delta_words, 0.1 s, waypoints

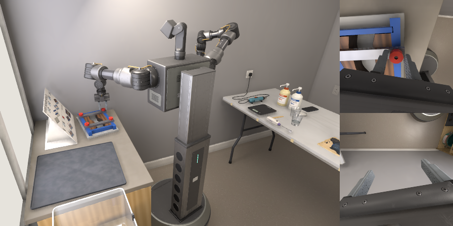R 269 532 1877, 0 100 0, -78 0 -62, 110. L -499 785 1591, 0 100 0, 96 0 29, 37. Base. Camera 869, 2 45 89, 100 -4 0

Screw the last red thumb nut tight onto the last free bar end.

R right 0 L up 1 ccw 33 B501500500
